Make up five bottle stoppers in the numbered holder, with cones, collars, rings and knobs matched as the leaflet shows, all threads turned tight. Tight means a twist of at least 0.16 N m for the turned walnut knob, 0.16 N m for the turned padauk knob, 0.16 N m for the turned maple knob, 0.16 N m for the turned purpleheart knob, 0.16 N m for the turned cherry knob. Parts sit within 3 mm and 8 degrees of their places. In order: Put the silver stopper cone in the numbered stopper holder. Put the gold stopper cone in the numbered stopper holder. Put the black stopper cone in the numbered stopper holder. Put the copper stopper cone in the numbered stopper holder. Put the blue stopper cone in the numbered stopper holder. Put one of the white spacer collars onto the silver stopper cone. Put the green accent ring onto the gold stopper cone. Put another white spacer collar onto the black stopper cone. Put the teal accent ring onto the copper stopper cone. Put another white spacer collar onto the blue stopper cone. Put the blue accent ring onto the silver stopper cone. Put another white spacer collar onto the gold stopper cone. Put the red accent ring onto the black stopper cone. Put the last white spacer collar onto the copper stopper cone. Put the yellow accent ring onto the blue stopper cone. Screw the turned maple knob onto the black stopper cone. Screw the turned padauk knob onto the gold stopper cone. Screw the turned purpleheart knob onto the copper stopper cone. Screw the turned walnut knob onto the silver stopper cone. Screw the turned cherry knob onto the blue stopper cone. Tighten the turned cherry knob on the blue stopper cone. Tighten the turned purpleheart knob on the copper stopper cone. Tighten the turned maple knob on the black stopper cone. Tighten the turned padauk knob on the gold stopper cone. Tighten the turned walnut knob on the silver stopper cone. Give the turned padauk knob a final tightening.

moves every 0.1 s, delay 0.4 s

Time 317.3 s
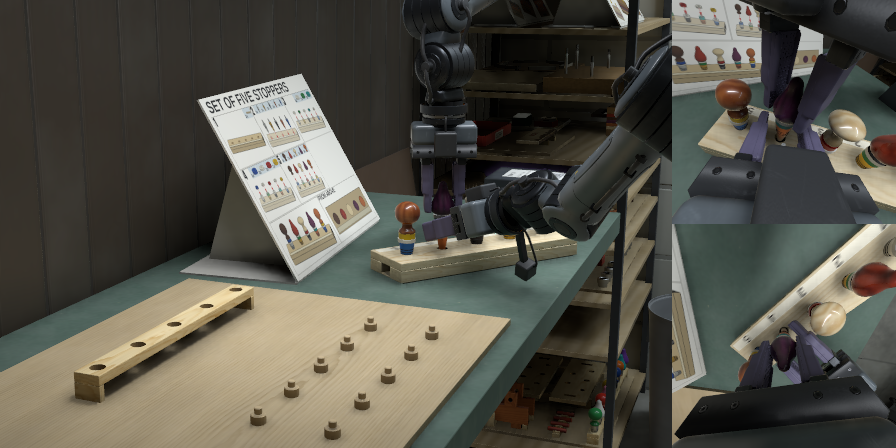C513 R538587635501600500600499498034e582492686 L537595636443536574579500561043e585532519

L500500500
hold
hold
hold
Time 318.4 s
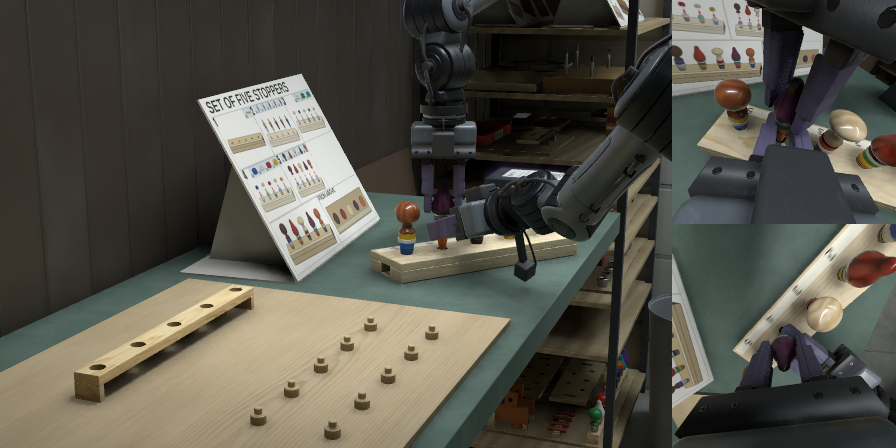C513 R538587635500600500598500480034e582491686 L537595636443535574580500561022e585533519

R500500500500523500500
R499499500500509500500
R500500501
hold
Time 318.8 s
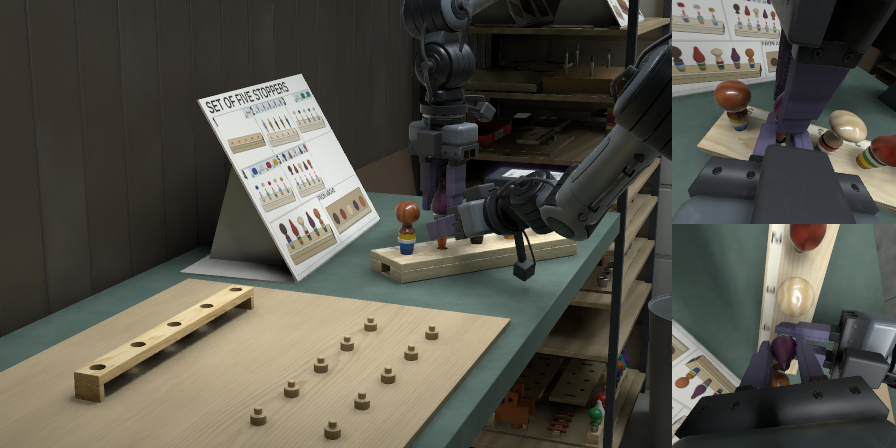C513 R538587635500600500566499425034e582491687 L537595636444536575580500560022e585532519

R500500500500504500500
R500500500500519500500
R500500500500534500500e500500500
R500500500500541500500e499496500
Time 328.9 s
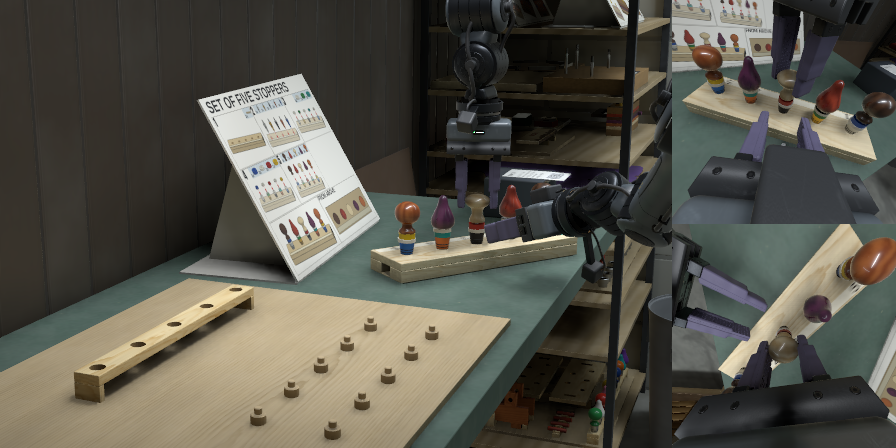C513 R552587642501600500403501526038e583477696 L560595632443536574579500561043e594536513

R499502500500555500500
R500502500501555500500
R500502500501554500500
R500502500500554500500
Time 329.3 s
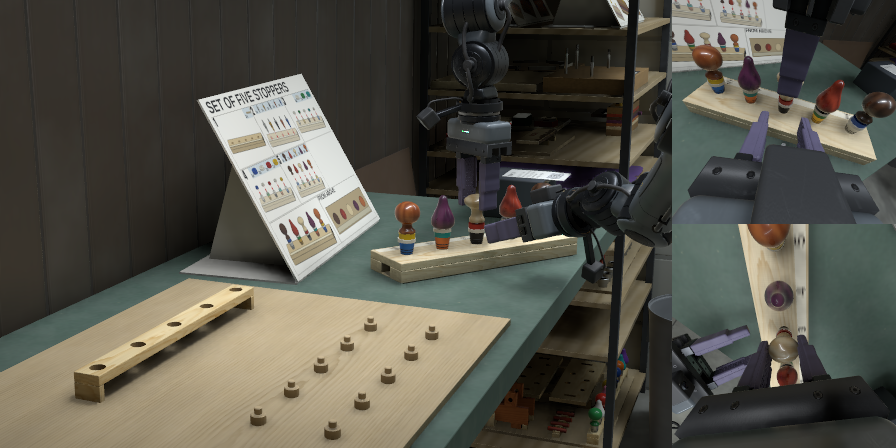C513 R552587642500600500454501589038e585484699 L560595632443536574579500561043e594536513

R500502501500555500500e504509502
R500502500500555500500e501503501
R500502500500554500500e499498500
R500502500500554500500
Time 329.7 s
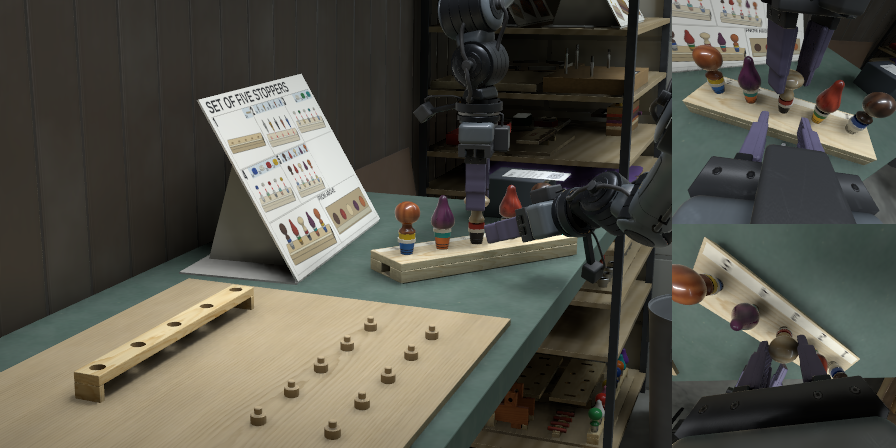C513 R552587642500600500534500594038e587489699 L560595632443536574579500561043e594536513

R500502500500555500500e500500500
R499502500501555500500
R499502500501554500500e500501499
R500502500500554501500e500500500
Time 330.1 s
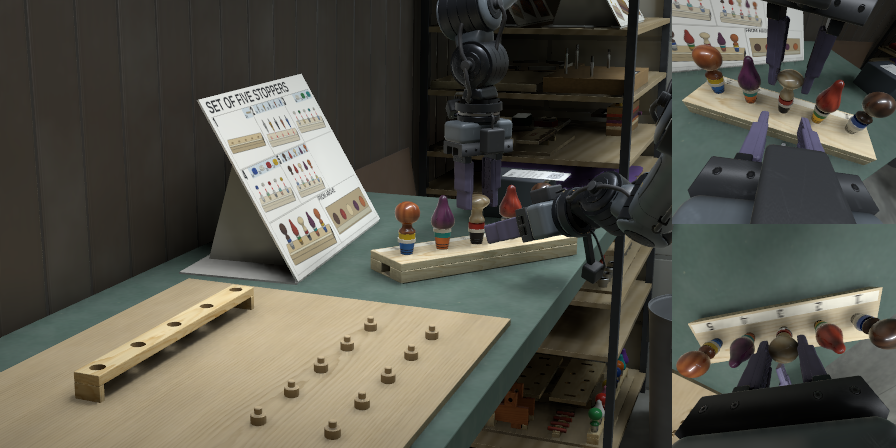C513 R552587642501600500592500538038e588490700 L560595632443536574579500561043e594537513

R500502500500555501500e500498501
R500502501501555500510e501501501
R500502500501554500500e500502499
R500502500501551500500e500500500
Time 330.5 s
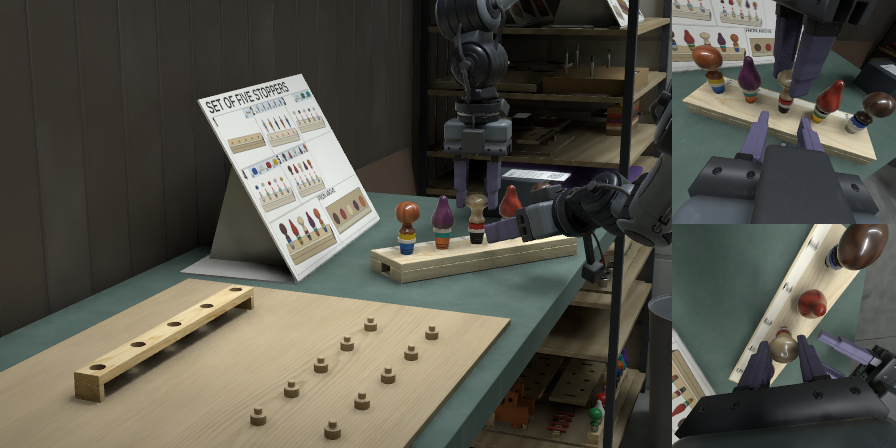C513 R552587642501600500591499458038e588491699 L560595632443536574579500561043e594536513

R500502501500532500500
R500501500500507501500
R500500499500478501500
R500500499500456500500
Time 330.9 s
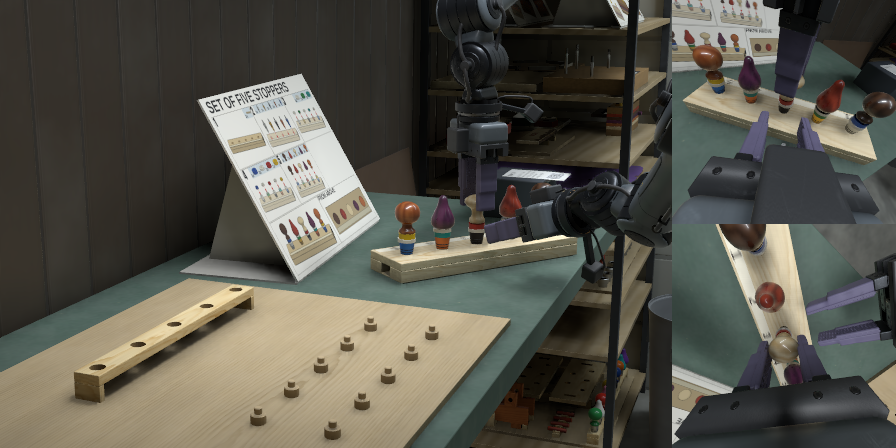C513 R552587642501600500530499405038e588491700 L560595632443536574579500561043e594536513

R499500500500448500500e495486498
R499499500500446500500
R500499500500446500500
R500500500500446500500
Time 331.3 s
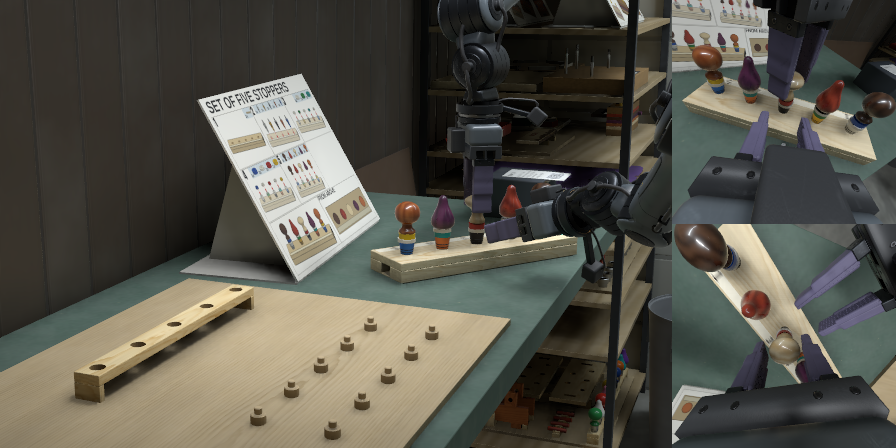C513 R552588642500600500517500401048e588490700 L560595632443536574579500561043e594537513

R500500501500446500500
R500500500500446500500
R500500500499446500500
R500499500499446500500e495485495
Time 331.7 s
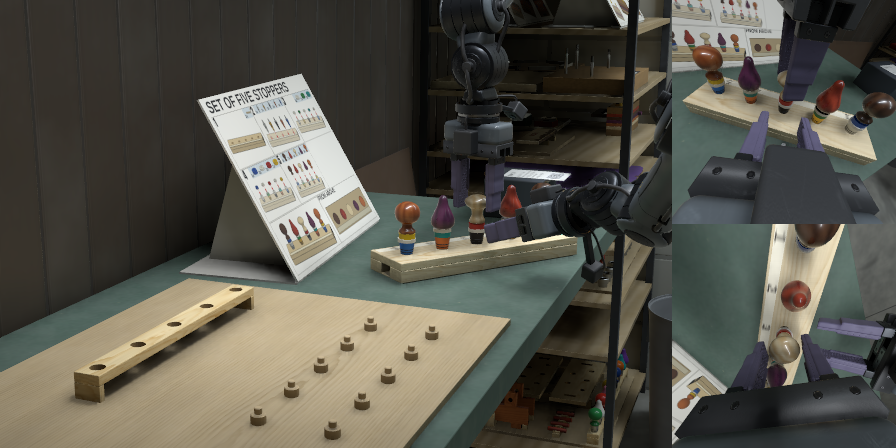C513 R552588642500600500583500445048e585485698 L560594632443536574579500561043e594536513

R500499500500446501500
R500499500500446501500
R500500500500447500500e496484493
R500500500500447500500
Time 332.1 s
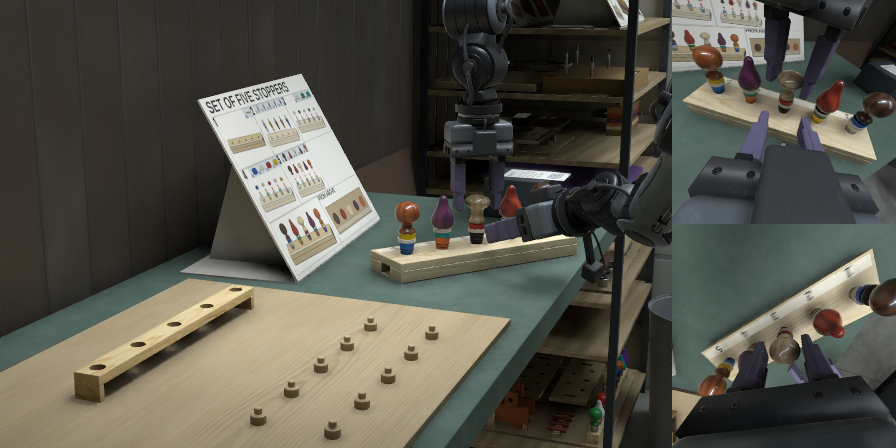C513 R552588642501600500597500525048e584480697 L560595632443536574579500561043e594536513

R500500500500446500500e499497498
R500500500500446500500e501503502
R501500500500446500500e501502502
R500499500499446500500e501499502
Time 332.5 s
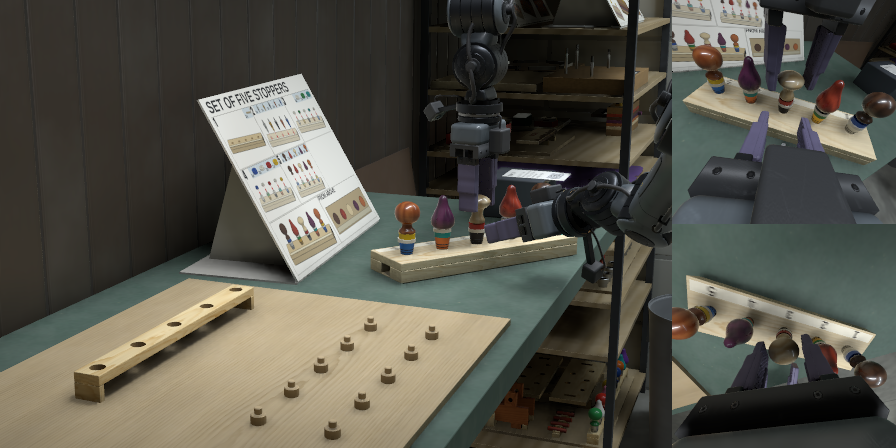C513 R552587642500600500548500588048e581473694 L560594632443536574579500561043e594536513

R500500500499446500500e500497500
R500500501500446500500e500501500
R500500500500446500500
R500500500500446500500e499499498
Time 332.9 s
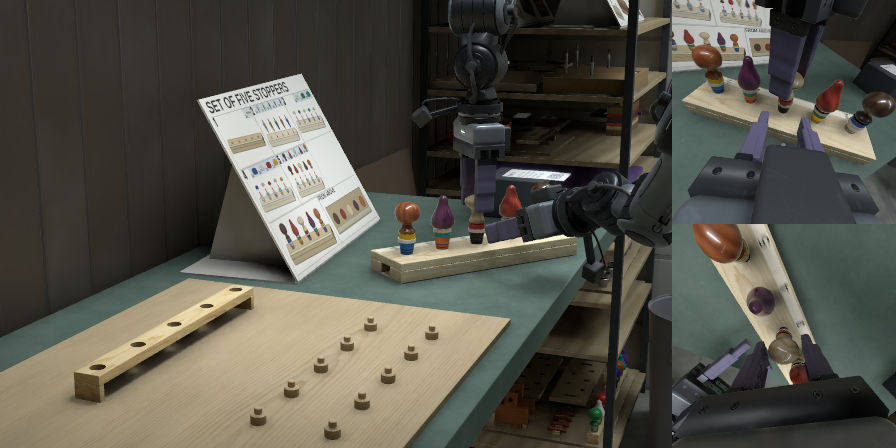C513 R552587642500600500467500594048e581472693 L560595632443536574579500561043e594537513

R499499499500446501500e501503502
R500500500500446500500
R501500500500446500500
R499499500499446500460
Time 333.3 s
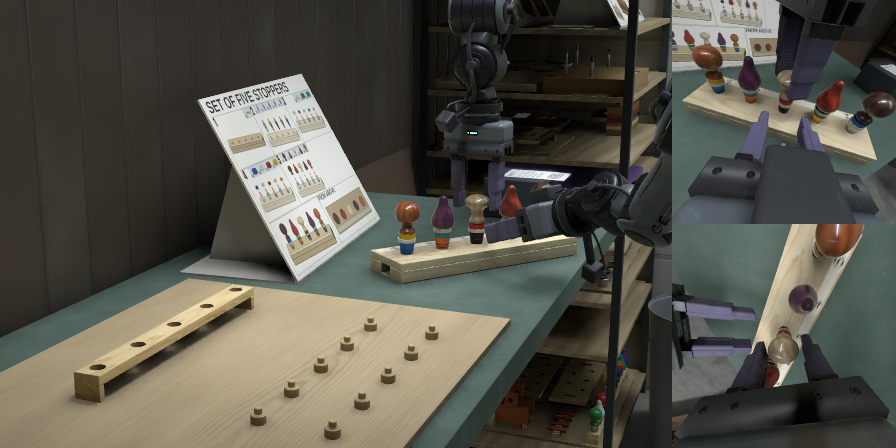C513 R552587643500600500408501539048e581471693 L560595632443536574579500561043e594536513

R500500500500447500460
R500500500500450500460
R500500500500469500500
R500499501500490500461
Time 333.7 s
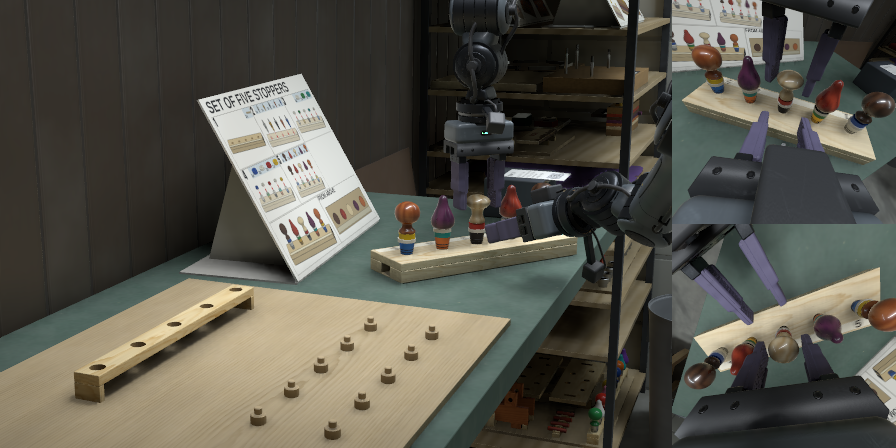C513 R552587642500600500409500458048e580469691 L560594632443536574579500561043e594537513

R500499501500499500500
hold
hold
hold
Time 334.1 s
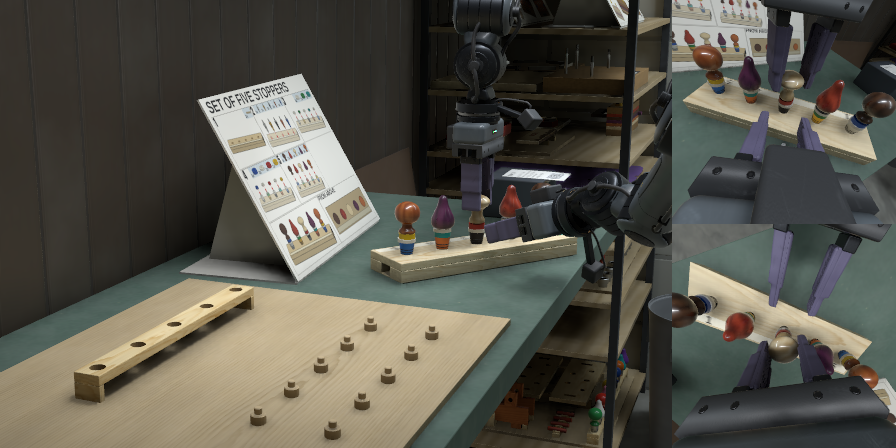C513 R552587642500600500455500411038e579464687 L560595632443536574579500561043e594537513

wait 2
R500501500500523500500
R500502500500546500500
R500502500500553500500
R500502500500554500500e506526514
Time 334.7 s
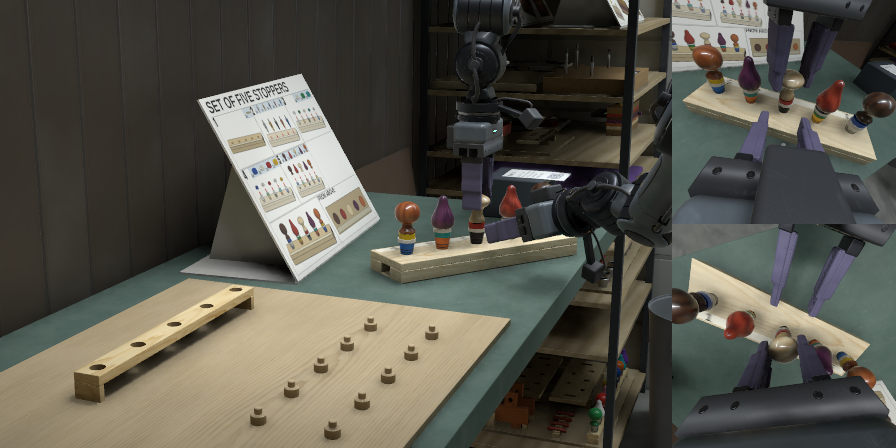C513 R552587642500600499456499410038e579464687 L560595632443536574579500561043e594537513

R500502500500554500500
R500502500500554500500
R500502500500554500500
R500502499500554500500
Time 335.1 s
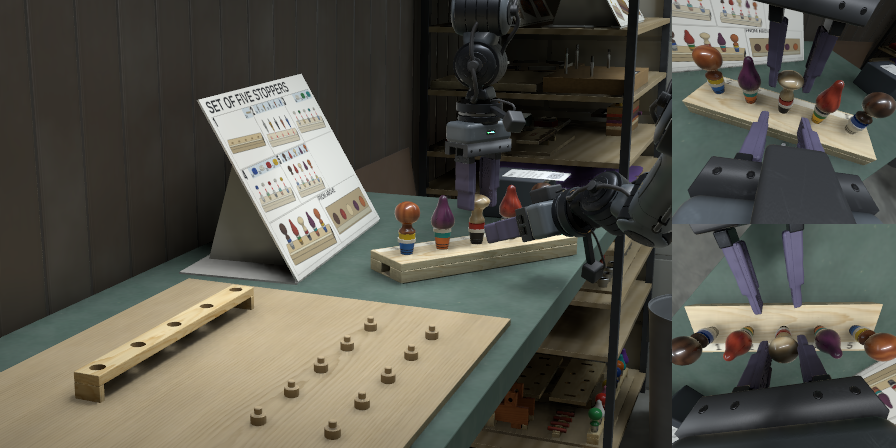C513 R552587642500600500415500447038e580469691 L560595632443536574579500561043e594537513

R499502499500554500500
R499502499500554500500
R499502500500554501500
R499502500500554501500e504508504
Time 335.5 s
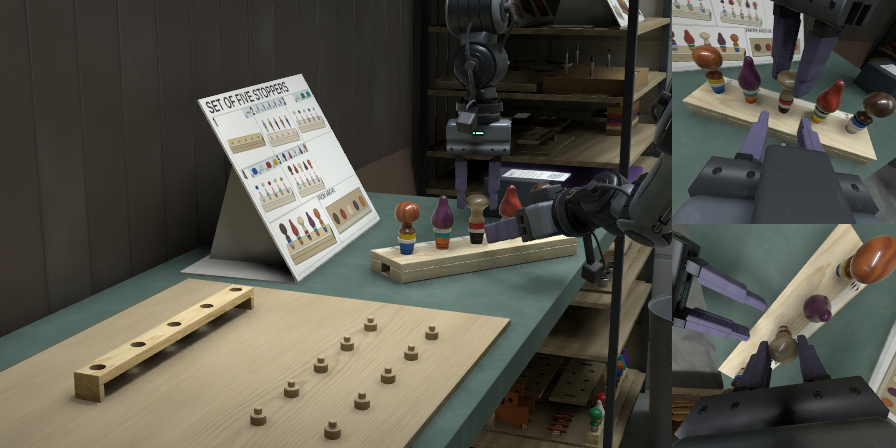C513 R552587643500600500403500526038e583478696 L560595632443536574579500561043e594537513

R499502500500554501500
R499502500501554500500
R500502500500554500500
R500502500500555500500
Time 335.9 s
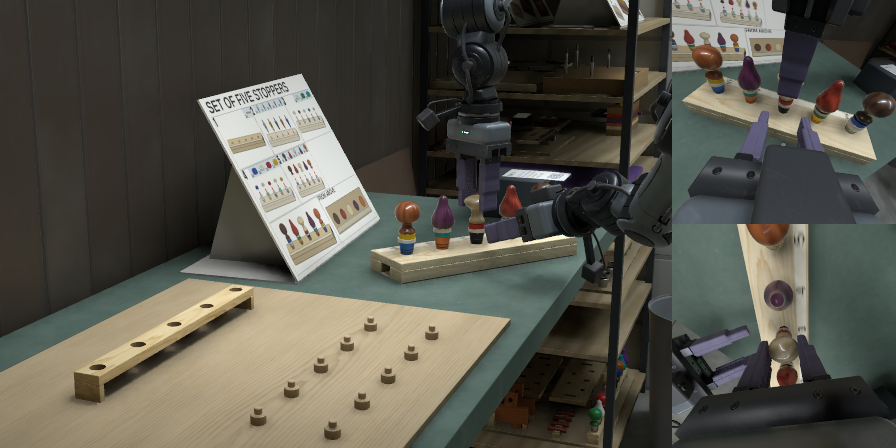C513 R552587642501600500454500589038e585484698 L560595632443536574579500561043e594537513

R500502500500555500500e503508501
R500502500500554500500e500502499
R500502500500554500500e499499499
R500502500500554500500
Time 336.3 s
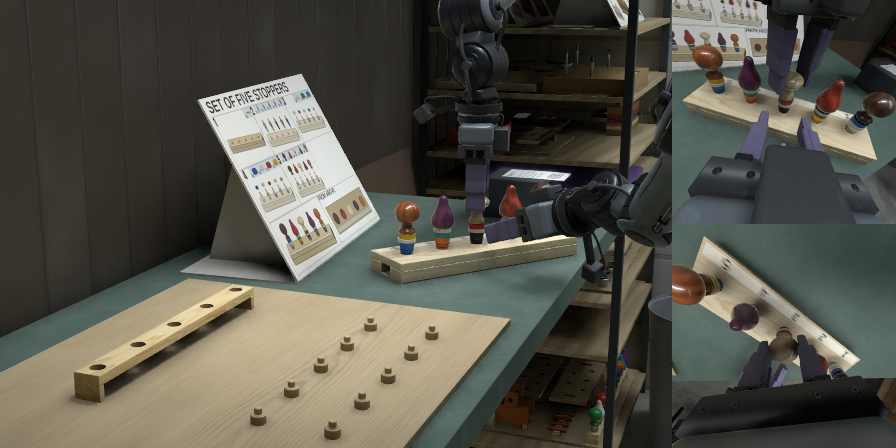C513 R552587642500600500534500594038e587489700 L560595632443536574579500561043e594536513

R500502500500554500500e500502499
R500502500501554500500e500501499
R499502500501554500500e499498499
R499502500500554501500e500500500
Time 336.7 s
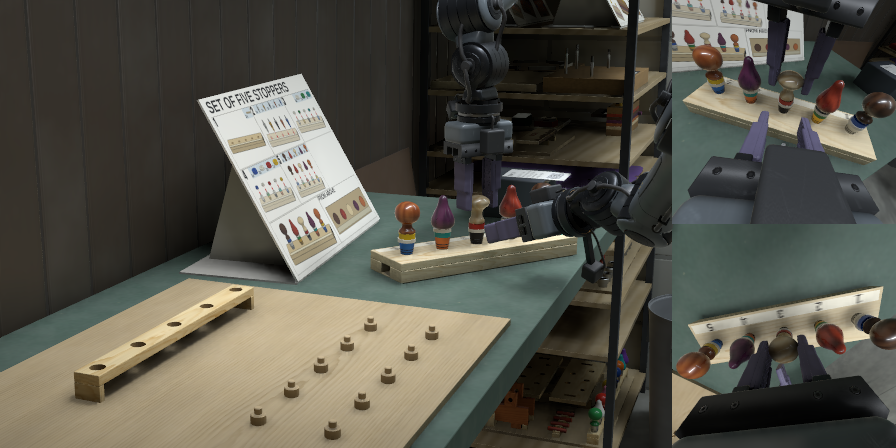C513 R552587642501600500593500538038e588491700 L560595632443536574579500561043e594536513

R499502500500554501500e500499501
R499502500501554501510e500502499
R499502500501554500500e500502499
R499502500500551501500e500500500
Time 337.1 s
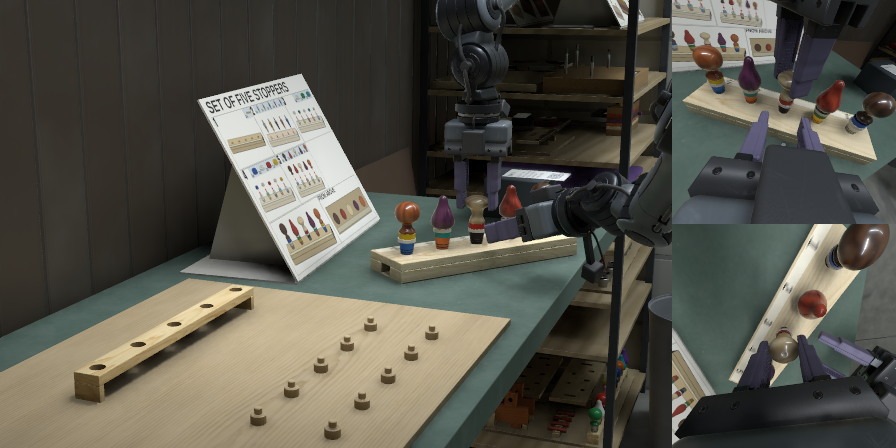C513 R552587642501600500590499457038e588491700 L560595632443536574579500561043e594536513

R500502500500531501500
R500502500501507501500
R500501500500479500500
R499499499500457500500
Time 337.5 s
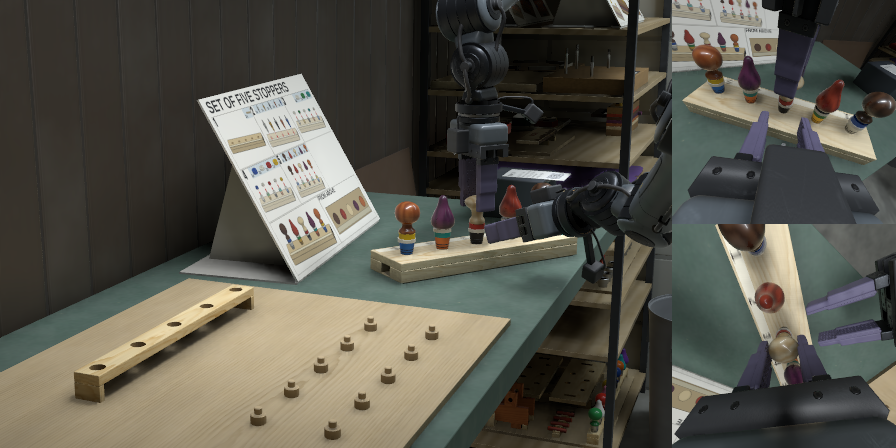C513 R552587642501600500529499404038e588491700 L560595632443536574579500561043e594536513

R499499500500449501500e494486497
R500500500500447500500
R501500500500448500500
R500500500499448500500
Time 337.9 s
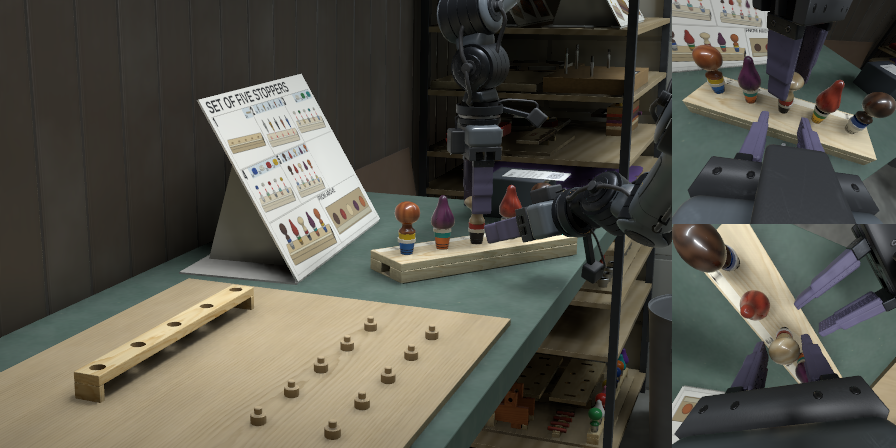C513 R552588642500600500516500401048e588491700 L560595632443536574579500561043e594536513

R500499500500448500500
R500499500500448500500
R500500499500448500500
R500500500500448500500
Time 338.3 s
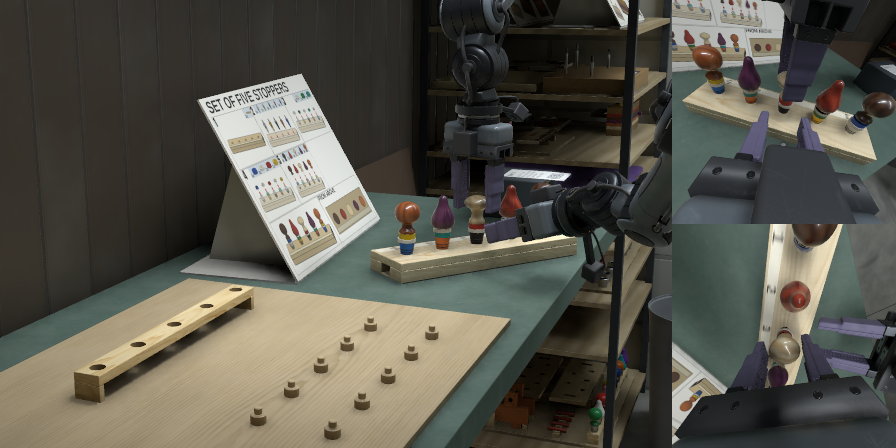C513 R552588642500600500582500443048e585485698 L560594632443536574579500561043e594536513

R500499500499447500500
R500499500499447500500e495483494
R500500500500448501500
R499500500500448501500
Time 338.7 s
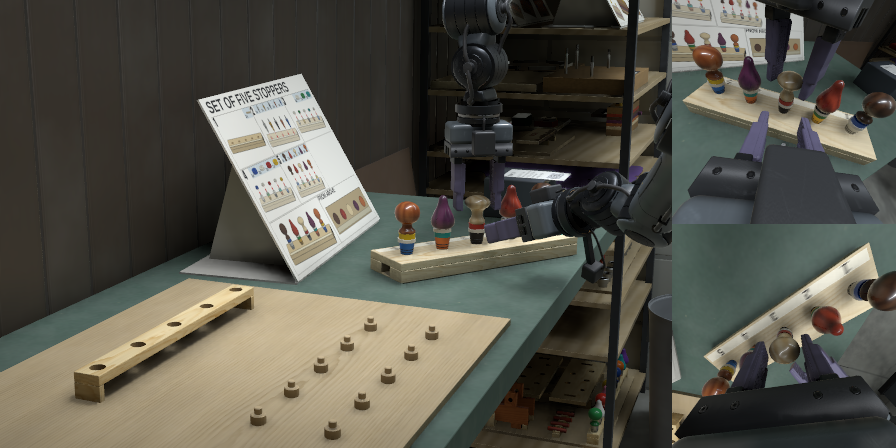C513 R552588642500600500598500519048e584480697 L560595632443536574579500561043e594536513

R500500500500448500500e499496498
R500500501500448500500e500500500
R501500501500448500500e500501500
R500499500500448500500
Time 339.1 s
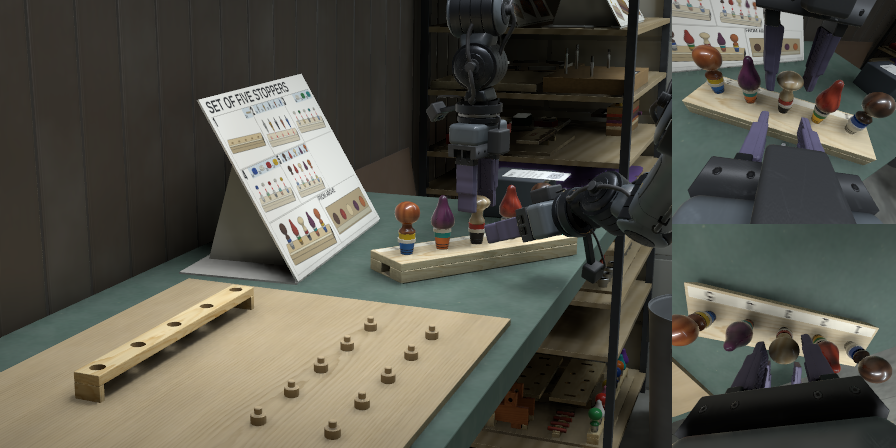C513 R552588642500600500554500584048e581474694 L560595632443536574579500561043e594537513

R500500500500447500500e500500500
R500500500499447500500
R501500500499448500500e500501501
R499499499500448500460e500499499
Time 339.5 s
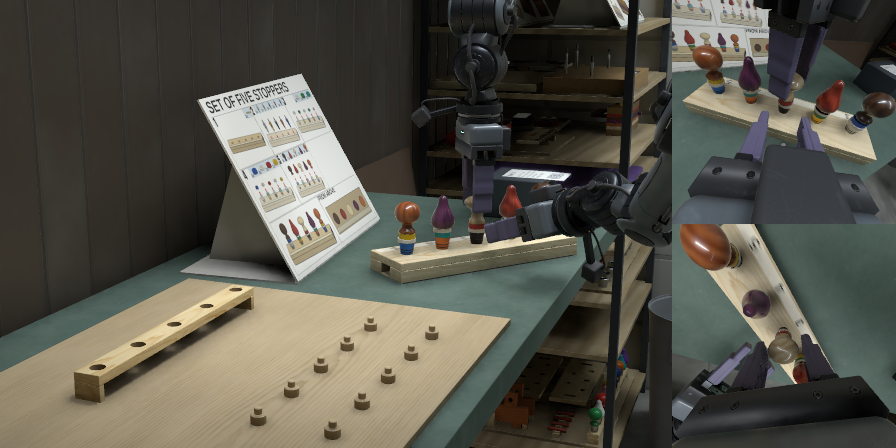C513 R552588642500600500477500597048e581472693 L560594632443536574579500561043e594536513

R500500500500448500460e500503500
R500500500500451500460
R501500501500470500500
R499499499500490500460
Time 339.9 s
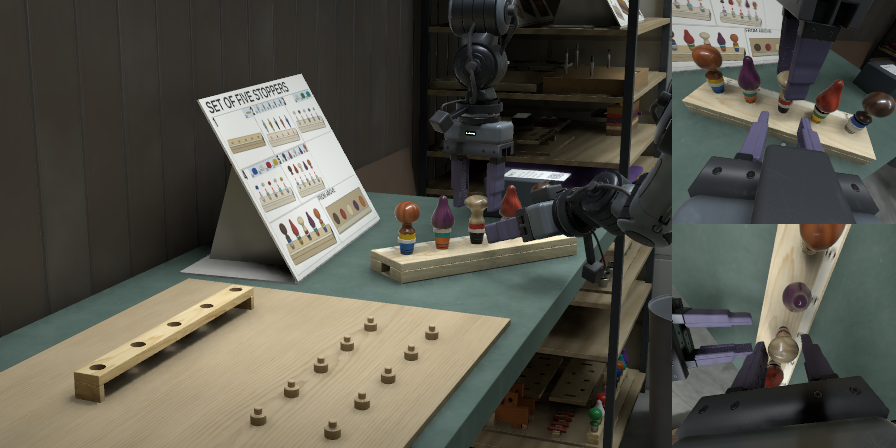C513 R552587642500600500414500550048e581471693 L560595632443536574579500561043e594537513

R499500500500499500490
R500500500500500500490
R500500500499500501490
hold
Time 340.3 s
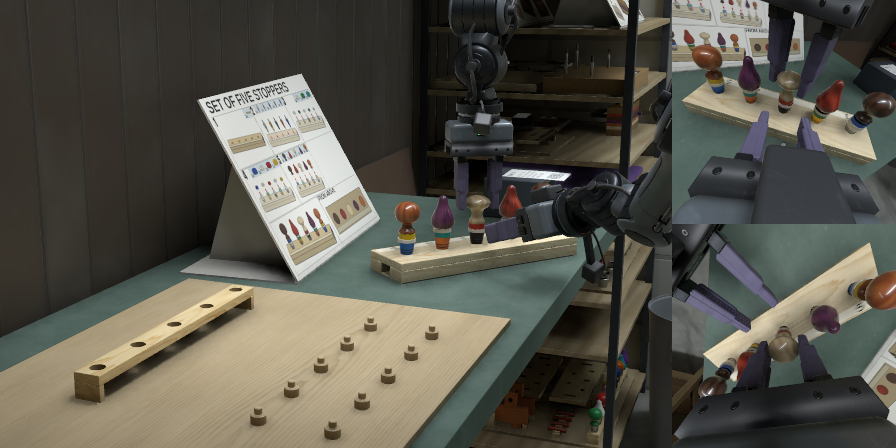C513 R552587642500600500401500487038e580471692 L560595632443536574579500561043e594536514

R499500500500500500500
hold
hold
hold
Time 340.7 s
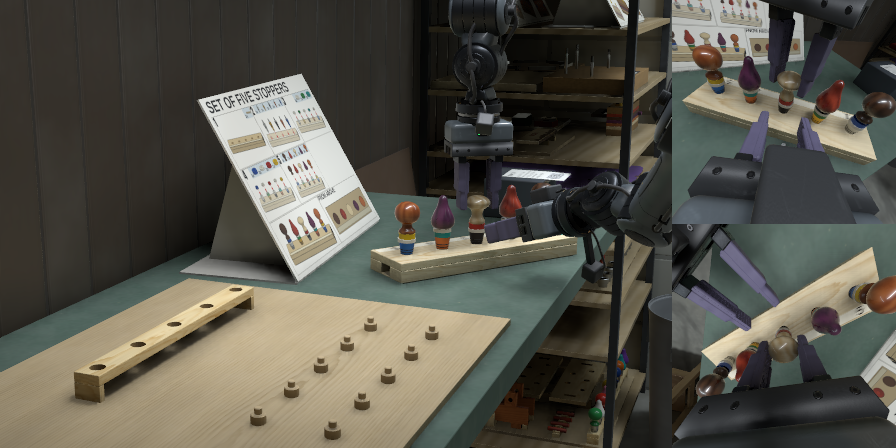C513 R552587642500600500401500486038e581470692 L560595632443536574579500561043e594536513

hold
hold
R499500499
hold
hold
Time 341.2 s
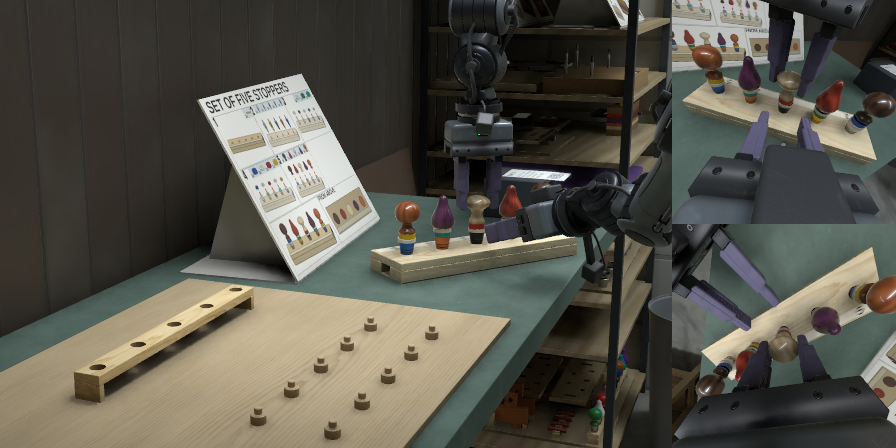C513 R552587642501600500401500485038e580470692 L560595632443536574579500561043e594536513

R499501499500523501500
R499502499500546501500
R499502500500552500500
R499502501500551500500
R499502500500551501500
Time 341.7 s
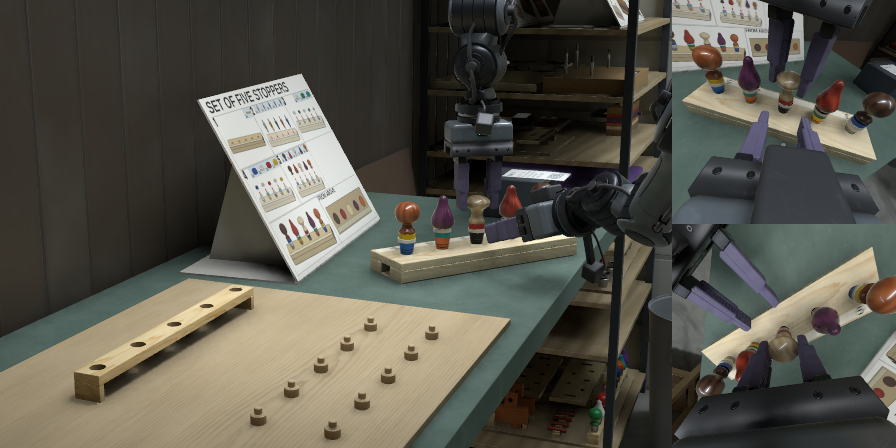C513 R552587642501600500400501490038e580471692 L560595632443536574579500561043e594536514

R499502500500551501500
R499502501500551500500
R499502501500550500500
R500502500500550500500
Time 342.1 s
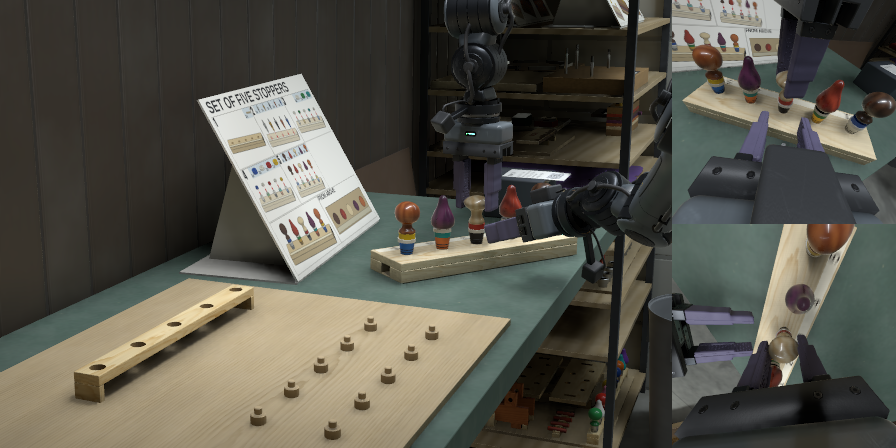C513 R552588642501600500422500563038e582477695 L560595632443536574579500561043e594536513

R500502500500551500500
R500502500500550500500
R500502500499550500500
R499502500499551500500e505511503
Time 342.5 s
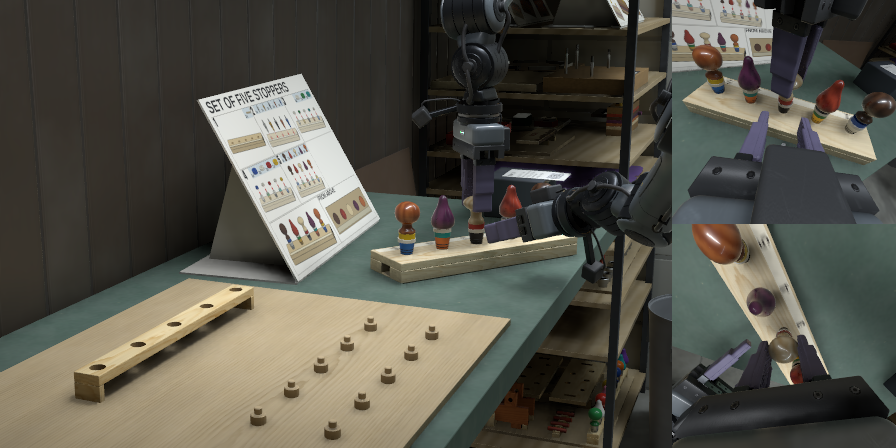C513 R552588642500600500487500599038e585484698 L560595632443536574579500561043e594536513

R499502500500551500500e503507502
R499502500500551500500e501502501
R499501500500547501500
R499496500500529501500e500494503
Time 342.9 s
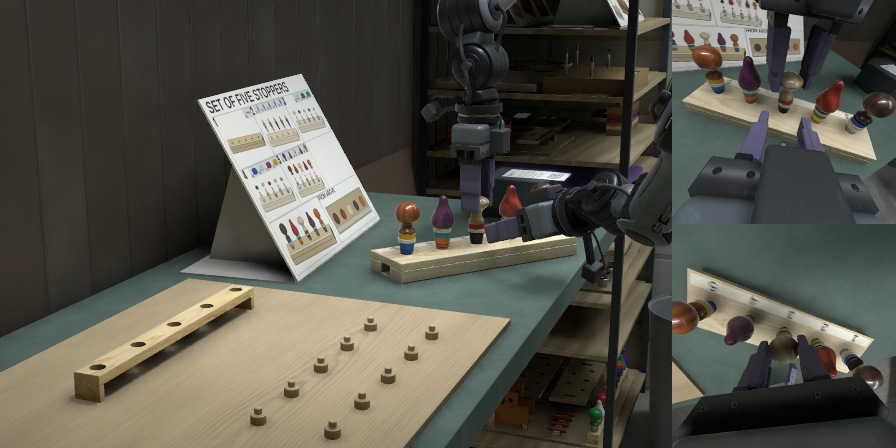C513 R552588642500600500559500581038e587490699 L560595632443536574579500561043e594536514

R499490500e496484502 L499500501
R499486500500502500500e497486502 L495500506
R500488500e499492502 L492500511
R500493501 L489499514
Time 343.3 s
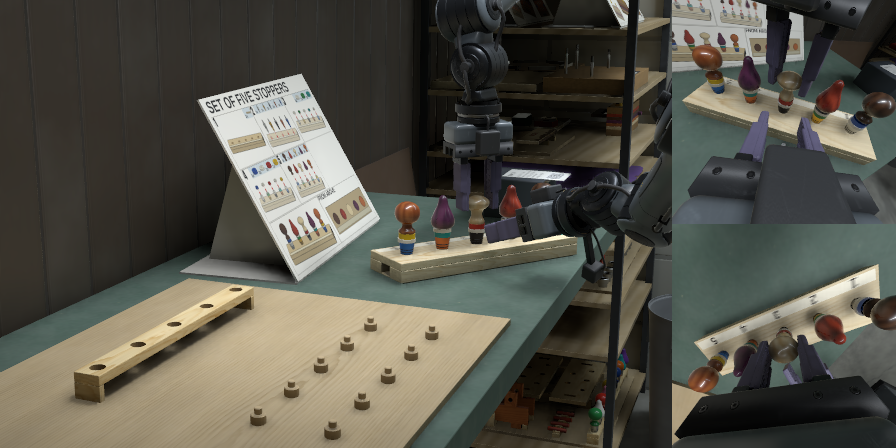C513 R552588642501600500597499523038e588492699 L560595632443536574579500561043e594536513

L487499515
R500499500 L488500515
L490500514
L491500512
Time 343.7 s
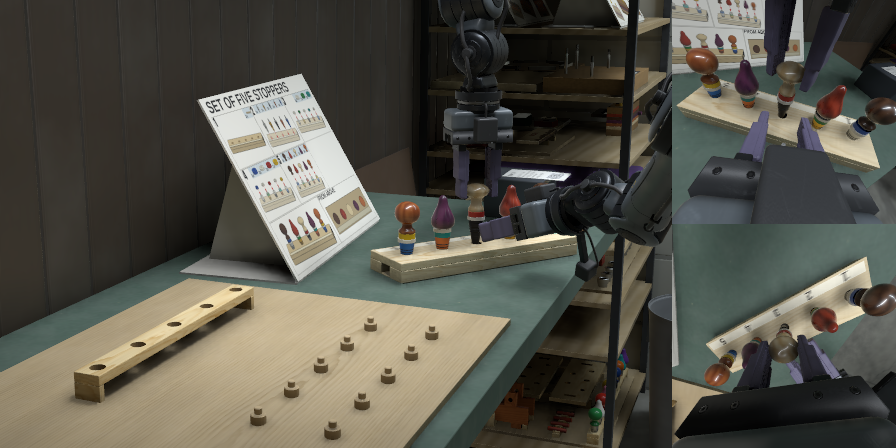C513 R552582642500600500598500519038e587486700 L558595636443536574579500561043e593537516

L492500509500500500460
L496500505500500500460
L499500501500500500460
hold
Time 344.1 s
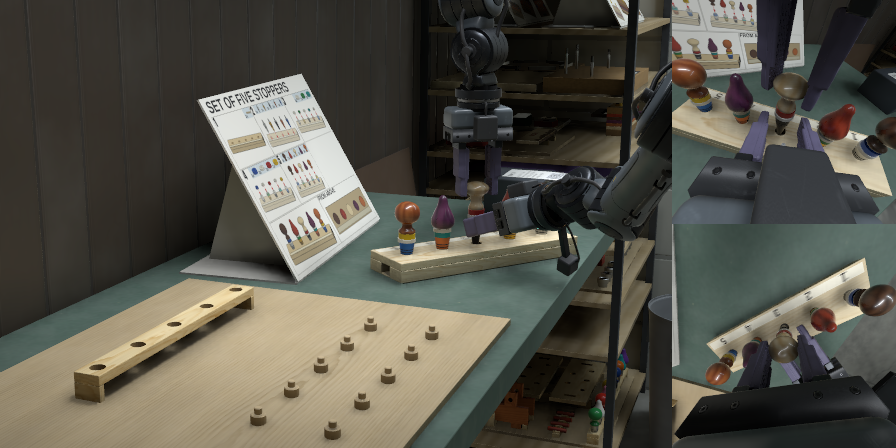C513 R552582642500600500598500519038e587486700 L553594642443536574579500561043e591537522

hold
R500500500
L500500500500500500464
hold
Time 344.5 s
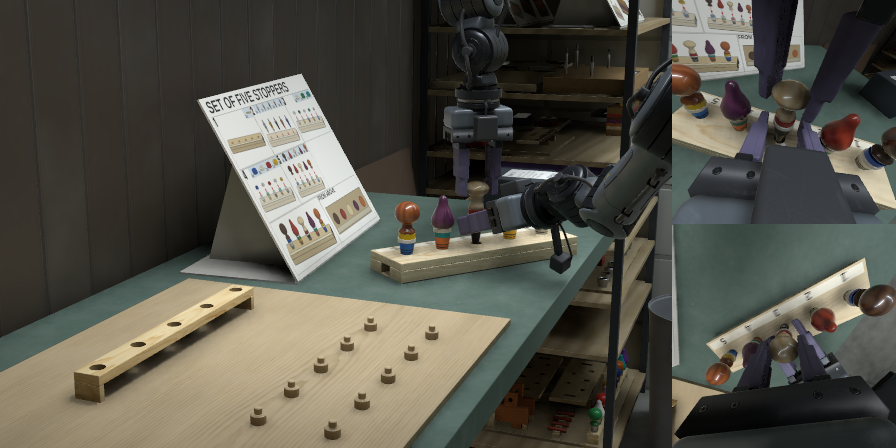C513 R552582642500600500598500519038e587486700 L551594644443536574579500561043e591537524

hold
hold
hold
hold
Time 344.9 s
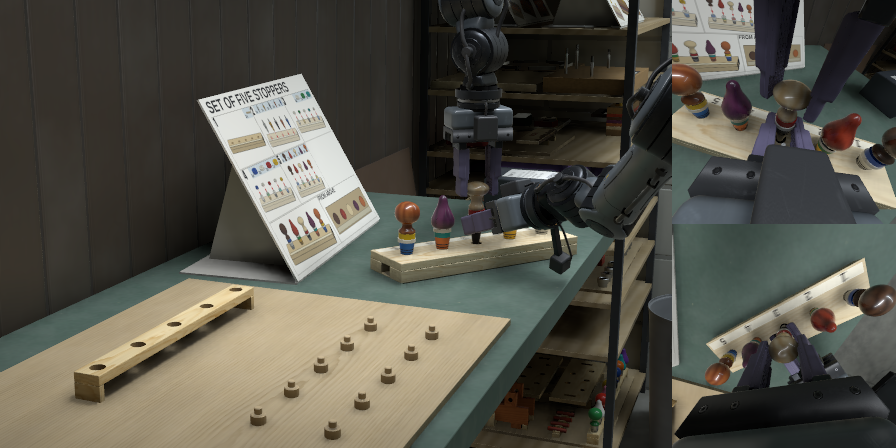C513 R552582642501600500598499519038e587486700 L551594644443536574579500561024e591537524

R500500500500517501500e499496500
R500500500500533501500e499496500
R499500499500539500500
R499500499500540500500e499499499
R499500499500540500500
R499499500500537501500e502501503
R500500500499523501500
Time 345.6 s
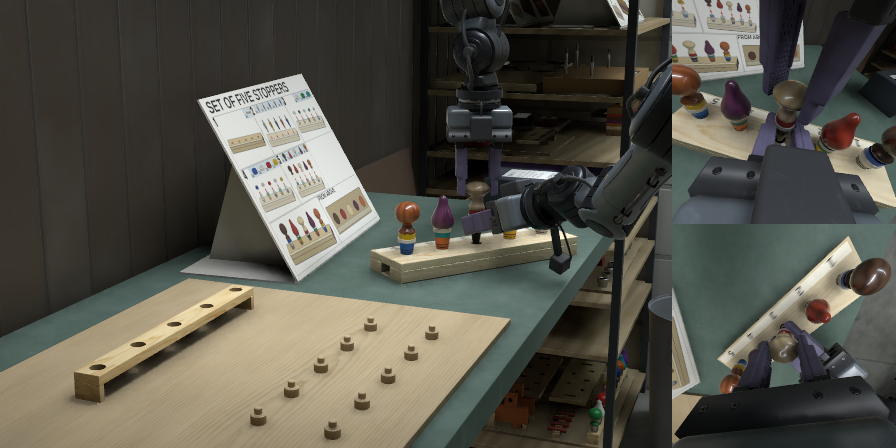C513 R552582642500600500599500488038e586485700 L551594644443536574580500561024e591537524

R500500500499509500500
R499500500
hold
hold
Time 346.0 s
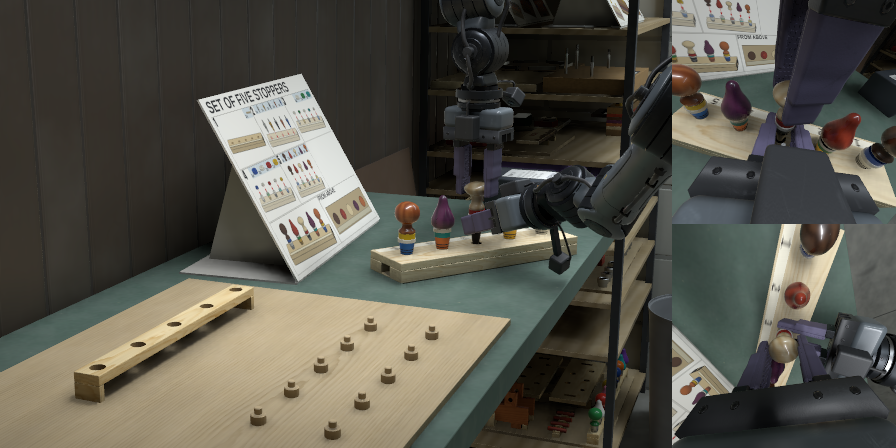C513 R552582642500600500579500439038e586485700 L551594644444536575580500560024e590537524

R500500500500519500500e498497498
R500500500500537500500e498497498
R500500500500542500500
R500500500500543500500e500500500
